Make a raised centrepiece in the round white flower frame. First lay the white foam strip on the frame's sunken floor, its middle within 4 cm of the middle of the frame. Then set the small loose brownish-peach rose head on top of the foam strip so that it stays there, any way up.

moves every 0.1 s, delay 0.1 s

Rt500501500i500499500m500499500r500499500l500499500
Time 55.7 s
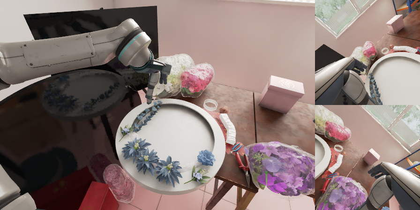C543 R613585315500600500543500590093t515490622i521603619m504605623r487605619l472601598e540509243 L501580355501600499457500410093t515510622i521397619m504395623r487394619l472398598e410537296

R499503507499496499500t500512500i500489503m500488500r500488500l500492504
R497507517496489498500
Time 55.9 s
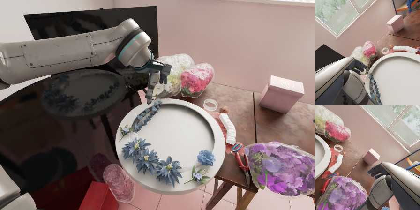C543 R613585315501600500543500590093t515491622i521603619m504604623r487605620l472601599e540509243 L501580355501600499457500410093t515510622i521397619m504395623r487394619l472398598e410537296

R495511526494483497500t500511500i500492502m500489500r500489500
R494515532494479496500t500507500i500492502r500492499l501495502
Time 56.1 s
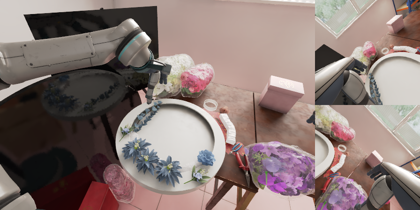C543 R612587319503600496533503594079t515500622i521594622m504595623r488595620l472595602e542510245 L501580355501600499457500410093t515510622i521397619m504395623r487394619l472398598e410537297

R493517535494477496500m500495500r500496500l501494502
R491519534495477497500t500503500m500495500r500496500e522512524
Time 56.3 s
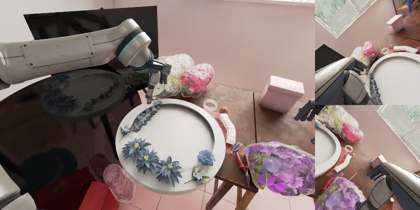C543 R611591327507599492517507598072t515504622i521590622m504592623r488590619l472592603e547511249 L501580355501600499457500410093t515510622i521397619m504395623r487394619l472398598e410537296

R490521533496477497500t500502500l500501500
R489523533496476497500t500502500l500502500
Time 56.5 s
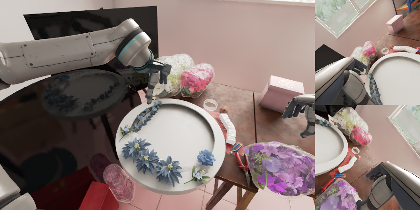C543 R609595334510599489499511599067t515506622i521588623m504589623r488589620l472589604e552513254 L501580355501600499457500410093t515510622i521397619m504395623r487394619l472398598e410537296

R489524532497475498500t500502500i500498500m500499500l500499501
R489526530498475499500t501514499i500492501m500495500
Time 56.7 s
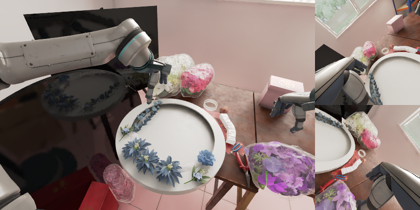C543 R607600341514598488481514597065t515507622i521587623m504588623r488588620l472591603e557517260 L501580355501600499457500410093t515510622i521397619m504395623r487394619l472398598e410537296

R489528528498476499500t500505500i500498500m500498500
R488528527499476499500t500498500i500502500m500501500
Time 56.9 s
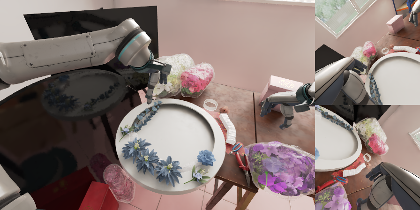C543 R603608349518598490459517590053t515515622i521582624m504585623r488588620l472588605e565524267 L501580355501600499457500410093t515510622i521397619m504395623r487394619l472398598e410537296

R487530526500475499500e518528522
R488530524502475500500m500502500e516530521
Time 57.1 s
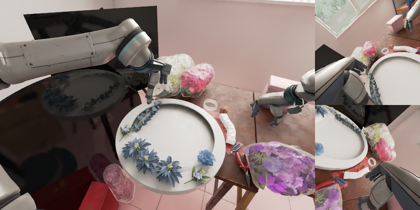C543 R601613354520598492446518583059t515511622i521585623m504586623r488588620l472588605e567527269 L501580355501600499457500410093t515510622i521397619m504395623r487394619l472398598e410537296

R488532522503476500500e517531518
R488532520503476500500e517534516
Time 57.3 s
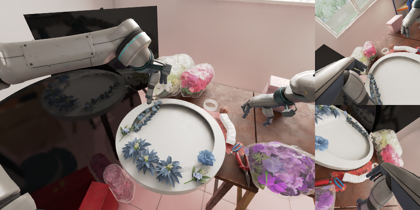C543 R599620359521598497432516571063t515508622i521587623m504587623r488588620l472588605e571534274 L501580355501600499457500410093t515510622i521397619m504395623r487394619l472398598e410537296

R489533517503476501500e515537515
R489533515504476501500
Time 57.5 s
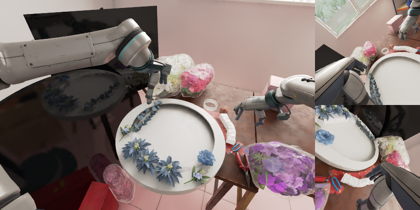C543 R596627363521598503420515557064t515508622i521587623m504587623r488588620l472588605e575541278 L501580355501600499457500410093t515510622i521397619m504395623r487394619l472398598e410537296

R491531512505479501500
R492528509506482501500
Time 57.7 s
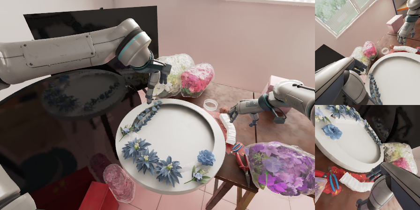C543 R593634366519598509411513543064t515508622i521587623m504587623r488588620l472588605e577550281 L501580355501600499457500410093t515510622i521397619m504395623r487394619l472398598e410537296

R494523506505485501500
R496517504504488501500
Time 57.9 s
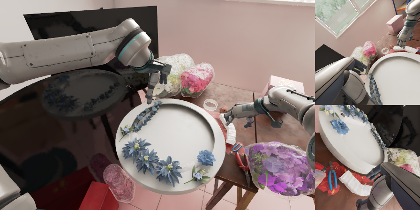C543 R592640368516597516406511531064t515508622i521587623m504587623r488588620l472588605e579557283 L501580355501600499457500410093t515510622i521397619m504395623r487394619l472398598e410537296

R498511503502493501500
hold
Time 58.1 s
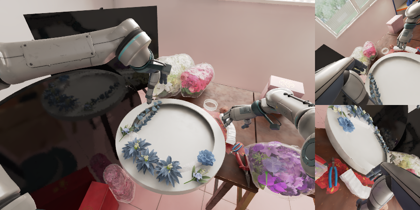C543 R591643369514597519403509524064t515508622i521587623m504587623r488588620l472588605e581562284 L501580355501600499457500410093t515510622i521397619m504395623r487394619l472398598e410537296

hold
R500499500501500500500
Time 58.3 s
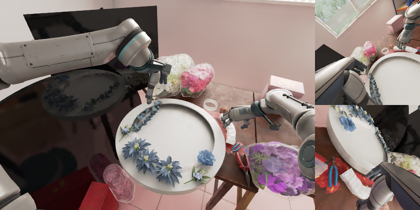C543 R591644369513597520403509523064t515508622i521587623m504587623r488588620l472588605e581564284 L501580355501600499457500410093t515510622i521397619m504395623r487394619l472398598e410537296

hold
hold
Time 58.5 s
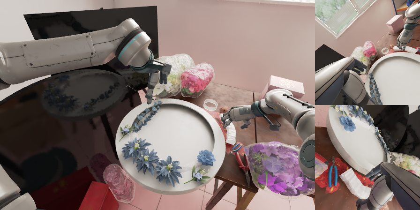C543 R591644370513597520403509523064t515508622i521587623m504587623r488588620l472588605e581564284 L501580355501600499457500410093t515510622i521397619m504395623r487394619l472398598e410537296

R500502499t500502500i500501500m500499500l500499500
R501509498499500500500t500513500i500490500m500488500r500489500l500489503
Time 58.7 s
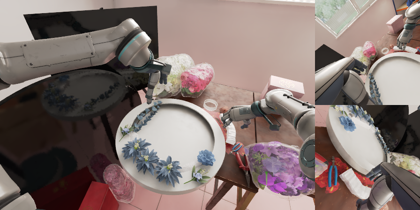C543 R591644370513597520403509523064t515508622i521587623m504587623r488588620l472588605e581564284 L501580355501600499457500410093t515510622i521397619m504395623r487394619l472398598e410537296

R502516497499501500500l500490502
R502517497t500510500m500488500r500489500
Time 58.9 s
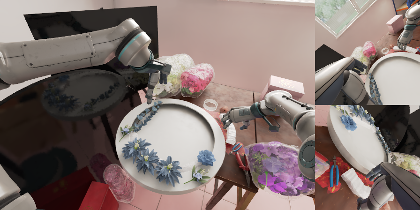C543 R591646369513597519403509523052t515514622i521582623m504581623r488583620l472583606e581565284 L501580355501600499457500410093t515510622i521397619m504395623r487394619l472398598e411537296

R501514498i500493500m500489500r500488500l500490501
R500508500t500502500i500493500m500494500r500494500l500495501
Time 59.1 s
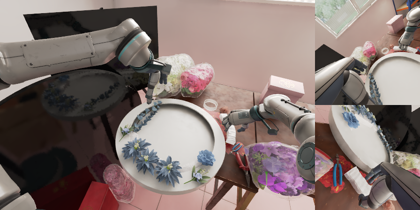C543 R592650368513597519403509524040t515520622i521577623m504574623r488576620l472578607e582567284 L501580355501600499457499410093t515510622i521397619m504395623r487394619l472398598e410537296

Rt500503500i500493500m500495500r500494500l500496500
Rt500505500i500494500l500497500
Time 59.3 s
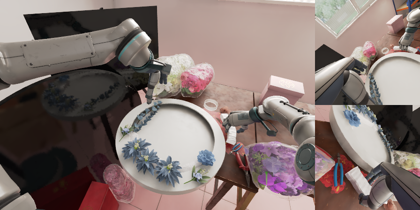C543 R592651368514597519403509524034t515521622i521572623m504569623r488571620l472573608e582568284 L501580355501600499457500410093t515510622i521397619m504395623r487394619l472398598e410537296

hold
Rt500502499i500496499r500496500l500495500
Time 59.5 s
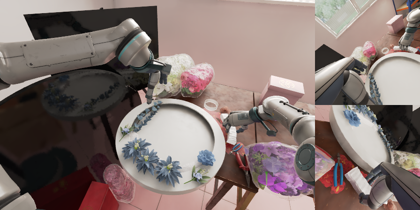C543 R592651368514597519403509524031t515523623i521570623m504568623r488569620l472571608e582568284 L501580355501600499457500410093t515510622i521397619m504395623r487394619l472398598e410537296

Rt500507498i500493499m500496499r500491500l500491500
Rt501511497i500491499m500495499
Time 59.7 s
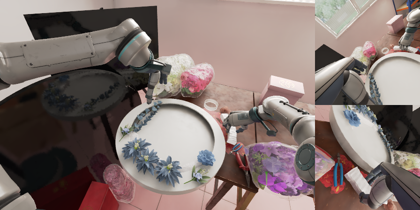C543 R592651368514597519403509524028t515524622i521568623m504567623r487566620l472567608e582568284 L501580355501600499457500410093t515510622i521397619m504395623r487394619l472398598e410537296

Rt501513497i499492499m500495499
Ri499493499r500497499
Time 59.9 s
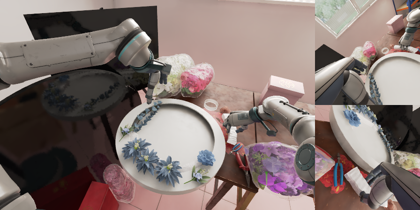C543 R592651368514597519403509524023t515527621i521565623m504565623r487562620l472563608e582568284 L501580355501600499457500410093t515510622i521397619m504395623r487394619l472398598e410537296

Rt500507498i500495499r500497499l501498500
Rt500504499i500496499
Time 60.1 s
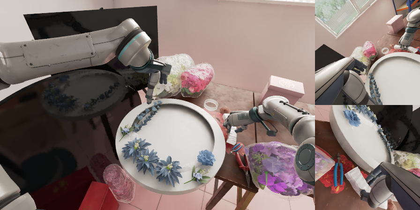C543 R592651368514597519403509524019t516530621i521564623m504564623r487561620l472562608e582568284 L501580355501600499457500410093t515510622i521397619m504395623r487394619l472398598e410537296

Rt500502500m500498500r500497500l500498500
Rt500502500i500498500
R500494500t500502500l500499500
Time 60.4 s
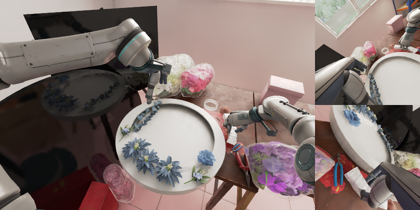C543 R592651368514597519403509524019t515528622i521563623m504563623r487559620l472560608e582568284 L501580355501600499457500410093t515510622i521397619m504395623r487394619l472398598e410537296

R500483500r500498500l500499500
R496471499
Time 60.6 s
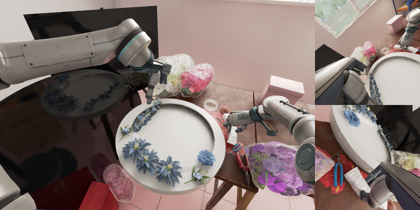C543 R592649368514597519403509524020t515527622i521563623m504563623r487558620l472560608e582565284 L501580355501600499457499410093t515510622i521397619m504395623r487394619l472398598e410537296

R488463498r500498500l500499500
R474466497t500503500e484463496
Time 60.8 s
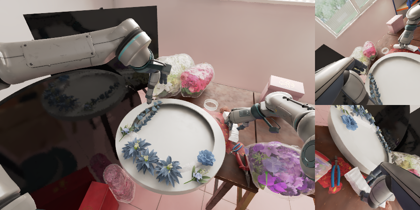C543 R590642368514597520403509524021t515527622i521563623m504563623r487558620l472559608e580558283 L501580355501600499457499410093t515510622i521397619m504395623r487394619l472398598e410537296

R460477496e477464497
R452489496e475470497
